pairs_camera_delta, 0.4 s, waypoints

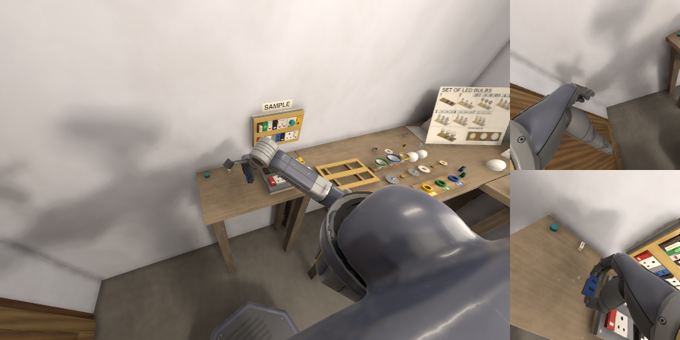R -25 24 703, 1 70 71, -33 -67 67, 39, tips 15 19 124, 23 73 126, 6 73 125, -10 41 57, -21 40 52. L -468 172 212, 0 71 70, 57 58 -59, 96, tips 15 12 123, 21 -106 124, 4 -106 125, -13 -107 122, -28 -104 102. Base. Head -35 45. Camera 586, 0 -71 -70

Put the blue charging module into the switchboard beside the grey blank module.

R: position x=+86 y=-21 z=+1 rotation rx=+2.8 ry=+1.8 rz=-1.7 grip=-15 thumb thumb_x=+1 thumb_y=+17 thumb_z=-3 index index_x=-1 index_y=-9 index_z=-2 middle middle_x=+0 middle_y=-9 middle_z=-2 ring ring_x=+0 ring_y=+2 ring_z=-1 little little_x=+0 little_y=+1 little_z=-1 | L: position x=+1 y=+0 z=-1 rotation rx=+0.0 ry=-0.1 rz=+0.1 | base forward=+0 left=+0 turn_left=+0.0
